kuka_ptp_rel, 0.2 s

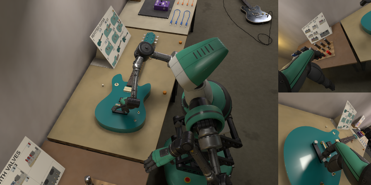R joints 129 11 -111 99 95 -106 152, 485 -42 80, 1 -1 -100, 31 -95 2, 0, tips 1 41 120, 24 52 124, 8 62 128, -11 43 56, -22 42 51. L joints 0 70 73 128 91 -112 20, 336 415 258, 0 0 -100, -100 0 0, 96, tips 15 12 123, 21 -106 124, 4 -106 125, -13 -107 122, -28 -104 102. Torso joints 145. Base. Camera 439 1023 1400, -3 -68 -74, -100 7 -3

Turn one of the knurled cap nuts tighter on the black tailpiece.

R: PTP_REL {A1 -0.02, A2 -0.14, A3 0.04, A4 -0.11, A5 0.02, A6 -0.07, A7 0.02}
R: GRIP(0.0)
R: SET_thumb({thumb_x -0.6, thumb_y -4.7, thumb_z 2.4})
R: SET_index({index_x 0.0, index_y 1.0, index_z 1.0})
R: SET_middle({middle_x -0.4, middle_y 2.8, middle_z 1.0})
L: PTP_REL {A1 0.00, A2 -0.12, A3 0.03, A4 -0.07, A5 -0.05, A6 -0.03, A7 -0.16}
SET_base({forward 0.0, left 0.3, turn_left 0.05})
